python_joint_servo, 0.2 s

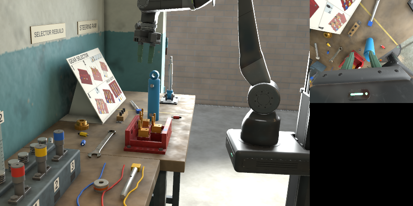R joints 14 25 70 10 83 -147, 533 -150 257, 7 15 -99, -75 -65 -15, 44. Torso joints 398. Base. Camera 415 1327 477, 5 -96 -27, -100 -6 3
arm.servo_j([0.253, 0.431, 1.230, 0.168, 1.451, -2.561])
arm.gripper.move(0.044)
torso.move(0.398)
base.move(0.000, 0.000, 0.000)

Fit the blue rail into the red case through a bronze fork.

arm.servo_j([0.333, 0.556, 1.140, 0.180, 1.484, -2.519])
